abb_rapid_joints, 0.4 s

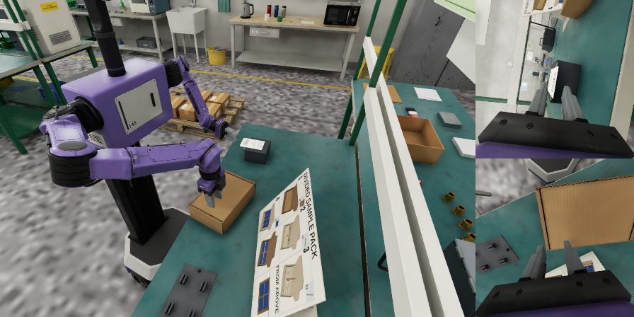R joints 102 32 68 98 -59 -84 88, 507 -102 150, 3 2 -100, 1 100 2, 36. L joints 102 125 15 124 -129 44 61, 338 360 82, 98 -18 -12, -13 -2 -99, 30. Torso joints 797. Base. Camera 861 -582 820, -37 68 -63, 88 47 0
T_ROB_R: MoveAbsJ [101.6,32.3,67.6,97.8,-58.8,-84.1,87.6], vmax, fine, tool0;
T_ROB_R: g_MoveTo 36.0;
T_ROB_L: MoveAbsJ [102.3,124.8,15.3,124.4,-128.9,44.3,60.6], vmax, fine, tool0;
T_ROB_L: g_MoveTo 30.0;
Set_torso [796.9];
Set_base [0.0,0.0,0.0];

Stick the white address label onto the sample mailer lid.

T_ROB_R: MoveAbsJ [102.3,30.7,66.7,94.9,-55.0,-86.2,89.9], vmax, fine, tool0;
T_ROB_L: MoveAbsJ [103.2,125.2,14.2,124.1,-128.2,44.4,60.1], vmax, fine, tool0;
